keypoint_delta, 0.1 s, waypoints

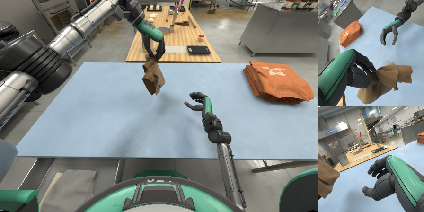R 156 408 353, -62 40 68, 60 -32 73, 35, tips 15 22 125, 21 72 126, 4 72 125, -12 72 122, -28 74 110. L -21 250 466, 1 100 0, -99 1 13, 1, tips 16 -43 123, 21 -59 125, 4 -57 125, -13 -53 122, -28 -54 109. Base. Head 0 48. Camera 1334, 0 80 61, 100 0 0

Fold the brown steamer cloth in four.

R493505500494495497502497504t500500500i500501500m500501500r500501500l500500500 L499497503505500498496501500t501489496i499510497m500503499r500499500l500500500 B500500500 E497498
